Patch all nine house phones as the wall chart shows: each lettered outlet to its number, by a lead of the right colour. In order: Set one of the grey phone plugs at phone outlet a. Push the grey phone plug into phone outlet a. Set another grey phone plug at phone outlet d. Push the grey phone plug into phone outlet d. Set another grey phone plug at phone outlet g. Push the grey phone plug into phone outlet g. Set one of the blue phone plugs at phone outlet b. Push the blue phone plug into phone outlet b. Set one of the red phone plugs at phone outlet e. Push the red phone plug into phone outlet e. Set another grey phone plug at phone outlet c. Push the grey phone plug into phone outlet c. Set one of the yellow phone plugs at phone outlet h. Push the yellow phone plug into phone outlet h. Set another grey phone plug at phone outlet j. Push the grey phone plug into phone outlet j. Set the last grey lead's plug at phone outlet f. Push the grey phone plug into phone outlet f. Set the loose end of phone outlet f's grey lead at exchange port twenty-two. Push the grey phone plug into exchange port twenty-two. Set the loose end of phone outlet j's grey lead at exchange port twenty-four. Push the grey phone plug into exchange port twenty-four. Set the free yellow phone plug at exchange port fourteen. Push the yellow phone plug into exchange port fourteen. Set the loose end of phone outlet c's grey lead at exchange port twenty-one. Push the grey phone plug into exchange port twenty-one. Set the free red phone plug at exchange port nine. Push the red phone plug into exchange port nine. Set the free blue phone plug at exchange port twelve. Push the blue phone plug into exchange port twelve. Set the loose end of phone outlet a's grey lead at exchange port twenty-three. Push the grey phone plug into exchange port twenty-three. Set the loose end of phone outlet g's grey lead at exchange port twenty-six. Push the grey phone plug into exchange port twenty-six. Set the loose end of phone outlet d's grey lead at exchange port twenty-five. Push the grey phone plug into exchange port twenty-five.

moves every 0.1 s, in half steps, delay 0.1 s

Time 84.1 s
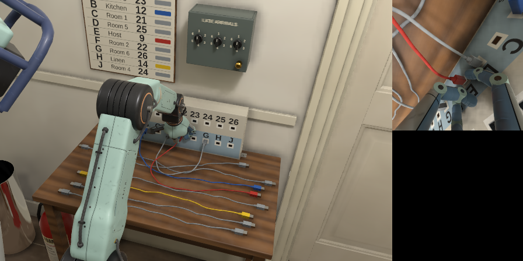C535 R496694517513588546521452585033t500525609i522510643m479510643e467598414

Ri498500502m502500502
Ri500501503m500501503
hold
Rm499501502
R498500496
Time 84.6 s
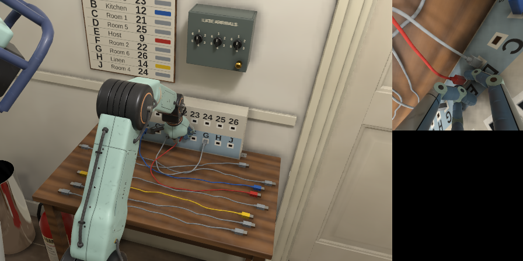C535 R496694517513588546521452585031t500525611i520511646m480511646e467598414

R492500479
R487500464
R490500472
hold
hold
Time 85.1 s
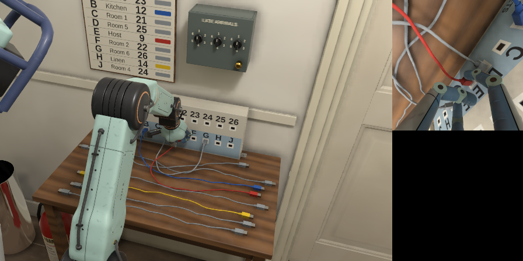C535 R494694512514588546521452585031t500525611i520511646m480511647e466595410

hold
Ri493496501m508496500
Rm507496501
Ri493496501m507496501
Ri493496499m507496499
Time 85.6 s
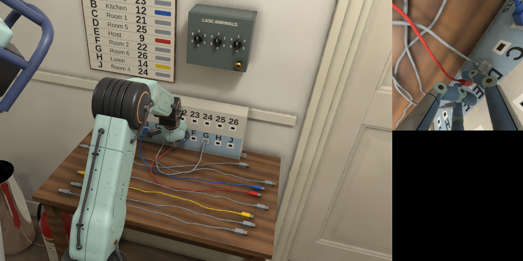C535 R494694512513588546521452585023t500525611i514508647m485508648e466595411

hold
Ri494498499m506497498
Ri493497498m507497498
Ri491497498m508498498
Ri491497496m509499497
